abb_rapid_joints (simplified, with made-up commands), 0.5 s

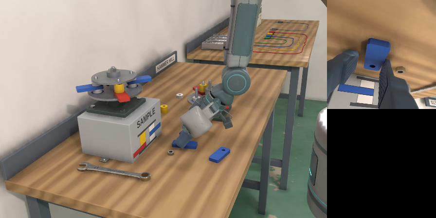R joints -9 37 137 -9 -31 12, 531 97 20, 58 17 -79, -15 98 11, 40. Torso joints 179. Camera 174 982 530, 39 -84 -39, -91 -40 -4
MoveAbsJ [-8.6,37.0,136.6,-9.2,-31.3,11.7], v10, fine, tool0;
g_MoveTo 40.2;
Set_torso [179.5];

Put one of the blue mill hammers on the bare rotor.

MoveAbsJ [-8.5,37.1,136.5,-9.3,-31.3,11.7], v10, fine, tool0;
g_MoveTo 16.2;
